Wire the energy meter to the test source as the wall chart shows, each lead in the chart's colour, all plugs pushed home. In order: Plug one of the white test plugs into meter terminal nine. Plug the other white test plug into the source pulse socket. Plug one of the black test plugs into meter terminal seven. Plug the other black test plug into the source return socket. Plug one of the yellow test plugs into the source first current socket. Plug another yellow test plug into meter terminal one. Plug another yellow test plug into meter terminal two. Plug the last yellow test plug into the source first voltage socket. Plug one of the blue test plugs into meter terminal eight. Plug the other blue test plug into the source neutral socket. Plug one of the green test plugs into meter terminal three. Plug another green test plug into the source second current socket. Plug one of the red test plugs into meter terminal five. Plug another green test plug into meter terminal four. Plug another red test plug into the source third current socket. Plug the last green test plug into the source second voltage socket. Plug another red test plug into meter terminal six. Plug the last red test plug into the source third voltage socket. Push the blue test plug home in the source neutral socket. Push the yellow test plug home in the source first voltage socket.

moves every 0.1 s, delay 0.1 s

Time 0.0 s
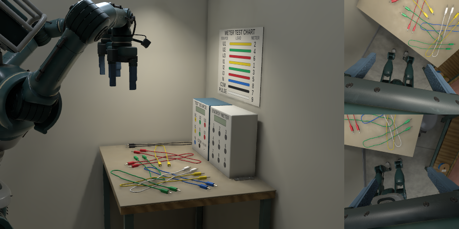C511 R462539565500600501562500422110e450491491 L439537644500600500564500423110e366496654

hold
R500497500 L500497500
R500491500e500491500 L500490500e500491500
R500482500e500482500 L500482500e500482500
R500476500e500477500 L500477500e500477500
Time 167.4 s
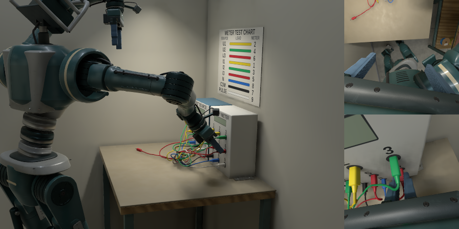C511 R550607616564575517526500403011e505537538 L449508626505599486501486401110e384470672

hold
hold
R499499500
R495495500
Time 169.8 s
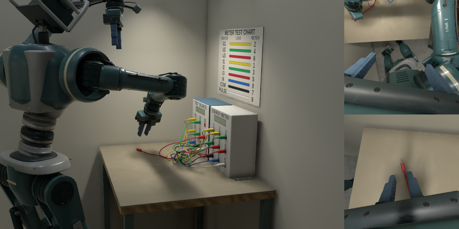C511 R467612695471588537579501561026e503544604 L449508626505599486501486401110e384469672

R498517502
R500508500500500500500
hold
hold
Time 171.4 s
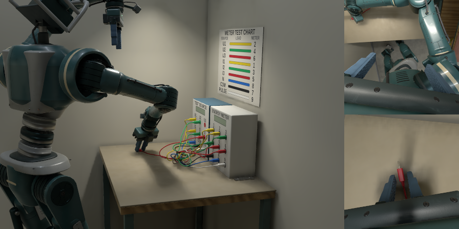C511 R465631700471588537578500562026e496555611 L449508626505599486501486401110e384470672

hold
hold
hold
hold
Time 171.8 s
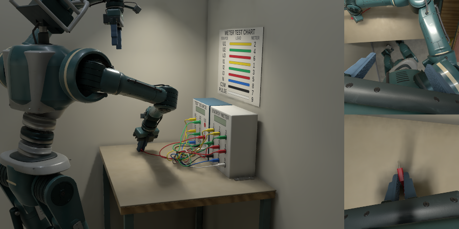C511 R465631701471588537578500563011e496555611 L449508626505599486501486401110e384470672

hold
R499494499
R499484498
R503467498e510478496
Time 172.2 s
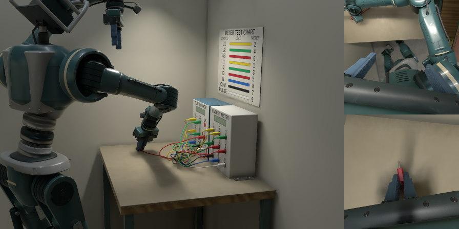C511 R465629700470588537578500563011e496555611 L449508626505599486501486401110e384470672

R507453494500501500500
R516442488500507500500
R523440482500515500500
R528448479499528500500e519463468
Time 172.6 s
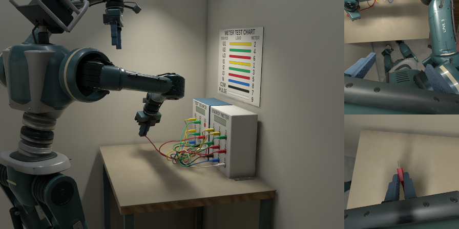C511 R469608697474588539582500557011e502544606 L449508626505599486501486401110e384470672

R531458477499538501500e516465467
R532468476499545501500e511481470 Le500501499
R534475477499549500500e508494477
R536480478500552500500e503492488
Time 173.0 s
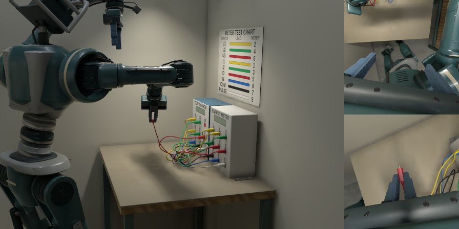C511 R481592688495588547599500511011e509531592 L449508626505599486501486401110e384470672

R538486478500554500500e501489495
R540491479499553500500
R542495479499553500500
R549501479500550500500
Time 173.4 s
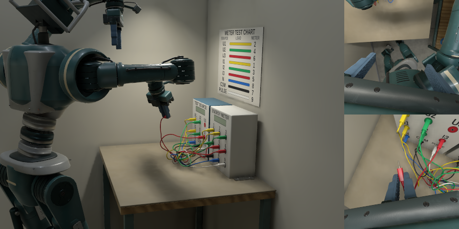C511 R499585677533588534572500431011e510528589 L449508626505599486501486401110e384470672

R555509480500543500500
R554514486500529500500e500504500
R543517494500512500500
R531516499
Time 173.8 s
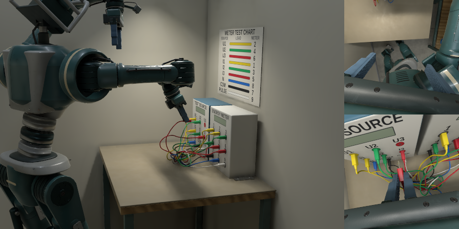C511 R521589670546588513527500404011e510529589 L449508626505599486501486401110e384470672

R518512501
R509506501
hold
R500501500
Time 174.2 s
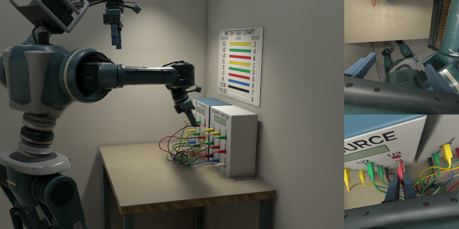C511 R528593670546588513526500404011e510532589 L449508626505599486501486401110e384470672

hold
hold
R501499502500501499500
R503499503
R505499503
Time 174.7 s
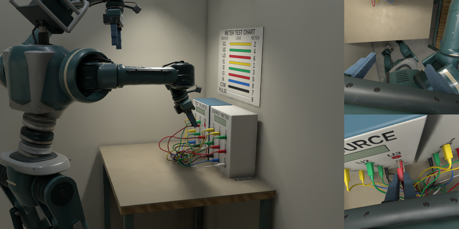C511 R528593670546588513526500404011e510532589 L449508626505599486501486401110e384470672

R506500502
R508500503
R510500503
R512500503
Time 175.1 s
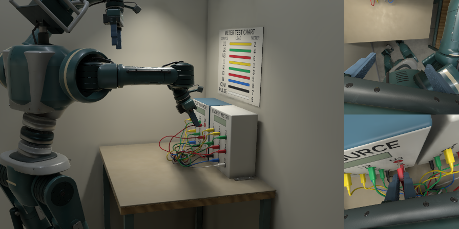C511 R531593671547588512526500403011e510532590 L449508626505599486501486401110e384470672

R515501504
R514501504
R513501504
R513501504
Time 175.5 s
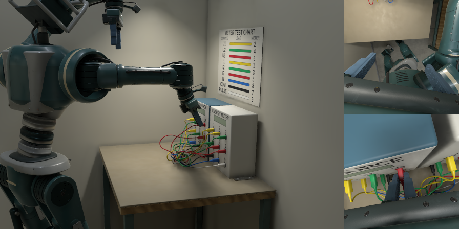C511 R535593672546588512526500403011e509533591 L448508626505599486501486401110e384470672

hold
R507501502
R500501500
R498501500
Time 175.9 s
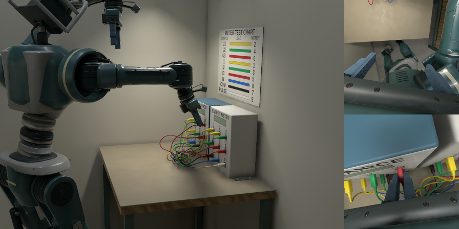C511 R535593672546588512526499403011e509533592 L448508626505599486501486401110e384470672

hold
R498500500
hold
R498500500500500500515
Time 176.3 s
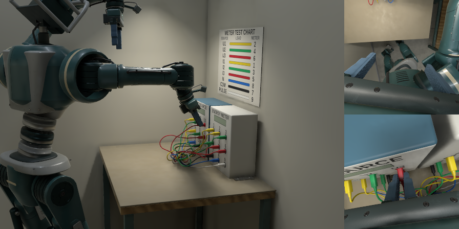C511 R535593672547587512525500403011e509533591 L449508626505599486501486401110e384470672

hold
hold
hold
hold
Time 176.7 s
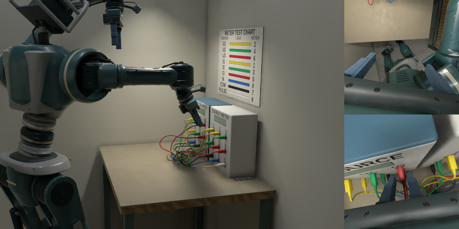C511 R534593672547587512526500403026e509533591 L449508626505599486501486401110e384470672

R497496499
R492489497
R482479495500500501500e501487495
R470471492e501482495
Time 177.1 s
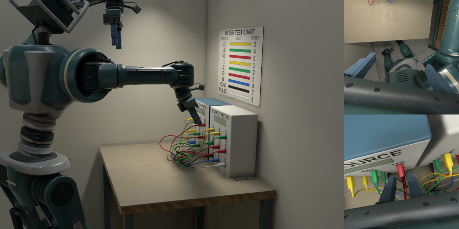C511 R531590671547587512525500403026e510532590 L449508626505599486501486401110e384470672

R456468490499500503500
R445470490498500506500
R446476494498500507500
R453486499498499506500
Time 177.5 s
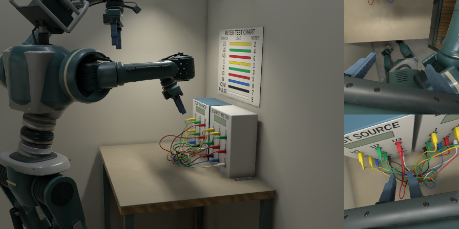C511 R512577668542590512526501403026e510525588 L449508626505599486501486401110e384470672

R465492504
R478496506499500502500
R490498505
hold
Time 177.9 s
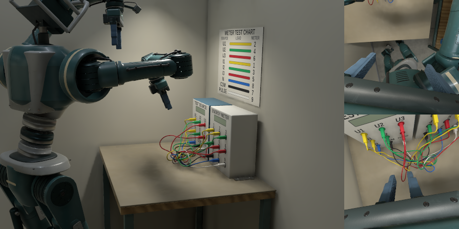C511 R499574669538592510526500404026e508523594 L449508626505599486501486401110e384470672

hold
R498502506500500500496
R497504515
R496511528500500498500e490501526
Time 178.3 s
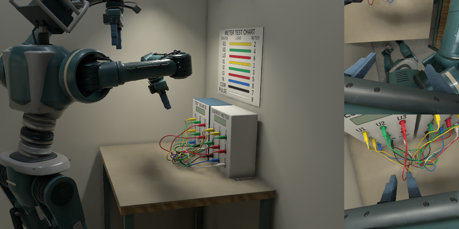C511 R498574670538592510526500403022e508523595 L449508626505599486501486401110e384470672

R497519539501500496500
R501530545503500491500
R507540545504500487500
R514546542505500485500
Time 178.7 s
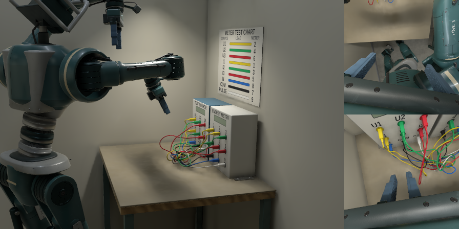C511 R498582685544589511526500403022e502526609 L449508626505599486501486401110e384469672

R519548537505500485500e476525530
R526549531503500489500
R531549527502499493500
R533544519
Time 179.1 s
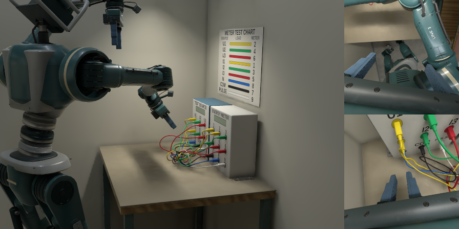C511 R507604703561578515525499403022e491537623 L449508626505599486501486401110e384469672

R533535512
R527521504
R519509498
R512503492501500500500
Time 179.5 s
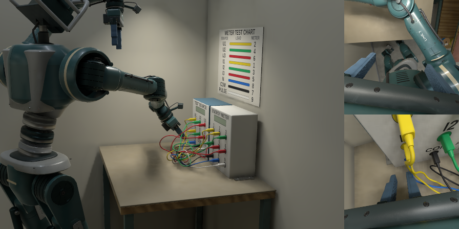C511 R519616707562577517526500404022e484548627 L449508626505599486501486401110e384469672

R509501487
R508502489
R509504493
R509508498
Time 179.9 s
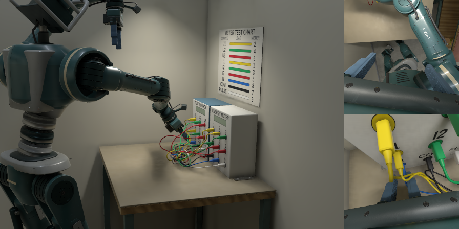C511 R523617703562577517526500404021e488548623 L449508626505599486501486401110e384469672

R510509501
R509507502
R507505501500500500478
R505504500
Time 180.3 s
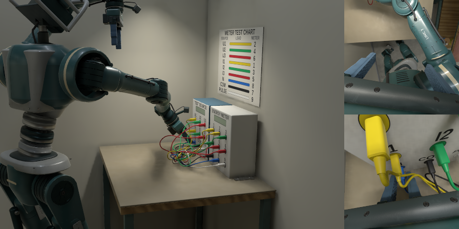C511 R525620703562576517526500404022e487550624 L449508626505599486501486401110e384469672

hold
hold
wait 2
R506500501
R509500502
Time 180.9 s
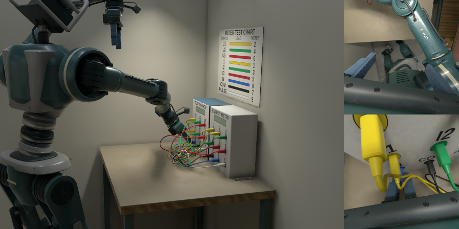C511 R526621703563576517526500404011e487551624 L449508626505599486501486401110e384469672

R512500503
R514500503
R514500503
R513500503
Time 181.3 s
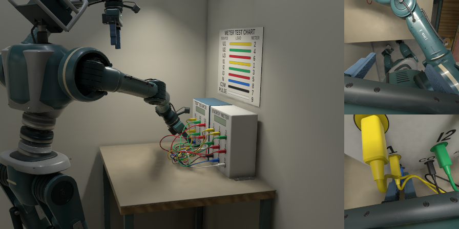C511 R526621703562577517526500403011e485551625 L448508626505599486501486401110e384469672

R507500501e503496499
R501500499e506494497
R500500499
hold
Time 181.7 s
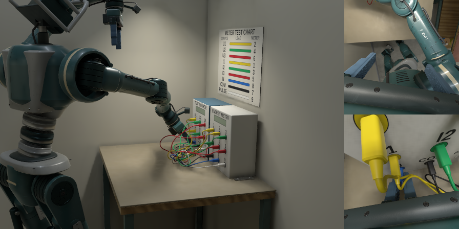C511 R526621703562576517526500404011e487550624 L449508626505599486501486401110e384470672

hold
hold
R500500500500501501513
hold
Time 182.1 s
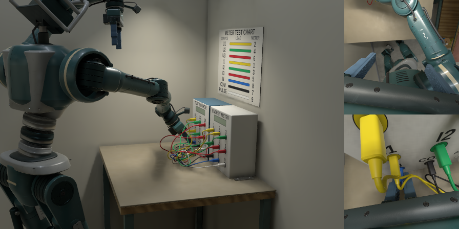C511 R526621703563576518527500404011e487550624 L449508626505599486501486401110e384470672

hold
hold
R500500499
R496496498
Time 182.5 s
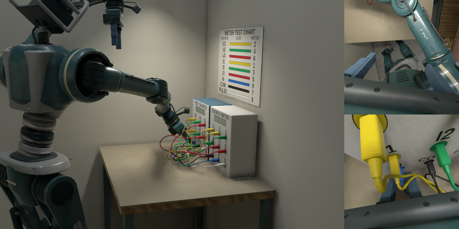C511 R526621703562576517526500403024e487550624 L449508626505599486501486401110e384470672

R491491498
R480482497
R470474496
R465466496499499501500
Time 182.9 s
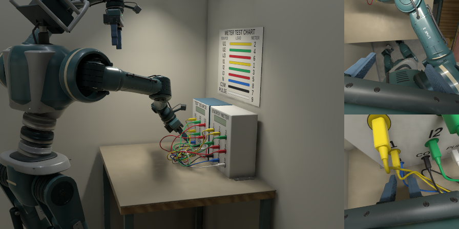C511 R520615702562576517526501403024e489547623 L449508626505599486501486401110e384470672

R465460496499500503500e507474498
R475453496498500507500e508470496
R488450498497500511500e508473494
R508454500496500512500e507477494
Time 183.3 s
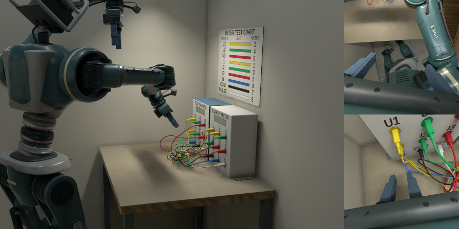C511 R508597700557581516526501404024e493536621 L449508626505599486501486401110e384469672

R525463502497500511500
R533480504498500507500
R532495505499500503500
R523504505
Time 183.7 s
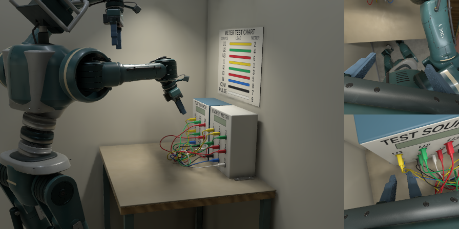C511 R518584701545588512526500403024e495529619 L449508626505599486501486401110e384469672

R514507503
R510513503
R511518503
R509517502
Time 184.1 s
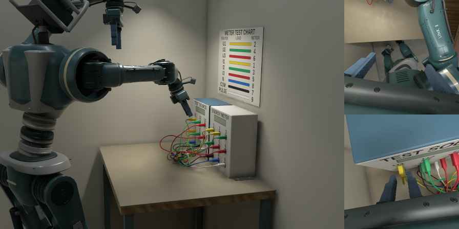C511 R524589702545588512526500403024e494532621 L449508626505599486501486401110e384469672

R505511501
R502505501
R501502501500500500476
hold
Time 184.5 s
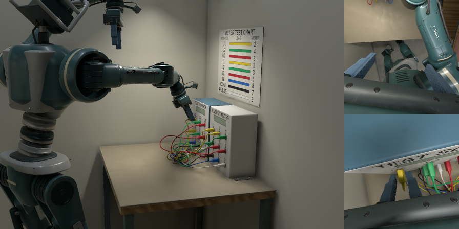C511 R527593703545588512526500403024e492535622 L449508626505599486501486401110e384469672

R500501500
hold
hold
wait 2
R505500501
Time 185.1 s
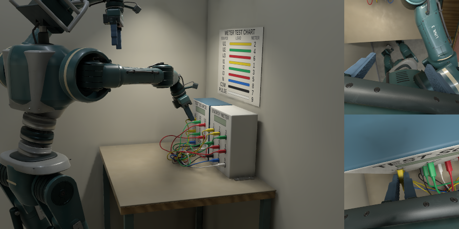C511 R527593703545588512526500403011e492535622 L449508626505599486501486401110e384469672

R509500502
R513501503
R514501503
R515501503
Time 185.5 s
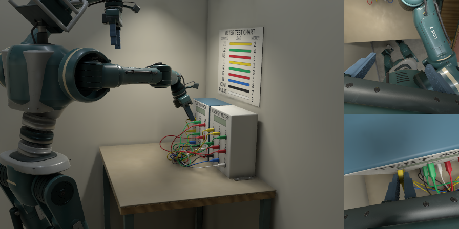C511 R527593703544589511526499404011e491536623 L448508626505599486501486401110e384469672

R514501503
R508501501
R502501500
R501501499
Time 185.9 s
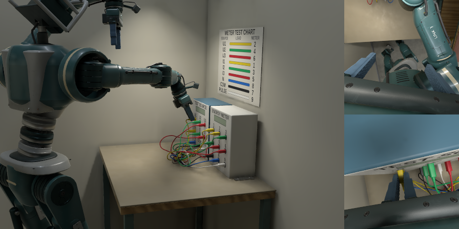C511 R527593703544589512526500403011e491536623 L449508626505599486501486401110e384469672

hold
R501500500
hold
R501500500500500500515
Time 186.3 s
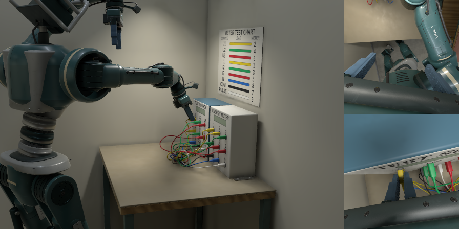C511 R527593703545588512526500403011e492536622 L449508626505599486501486401110e384469672

hold
hold
hold
R498499500
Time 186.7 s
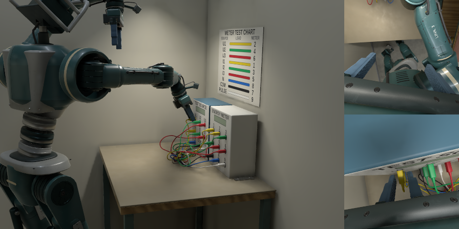C511 R527593703545588512526500403026e492536622 L449508626505599486501486401110e384469672

R495494499
R491488497e505489494
R480478493e509483491
R468469489500500501500e511479486
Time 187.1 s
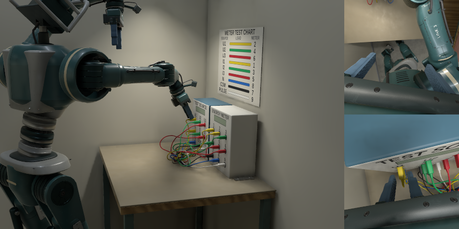C511 R524589702545588513526500404026e493534621 L449508626505599486501486401110e384469672

R458467479499500503500e513479483
R453471469498500505500e515483478
R458479457498500506500e519487469
R468486449498501505500e520490464
